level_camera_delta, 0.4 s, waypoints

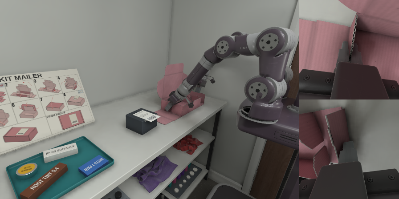R 367 375 1185, -27 95 -17, 61 30 73, 0. L 130 398 957, -42 82 38, 66 -1 75, 7. Base. Camera 423, 1 34 94, 100 -4 0

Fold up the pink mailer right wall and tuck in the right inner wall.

R504529504507501494500 L500503501500501500493 B500500500
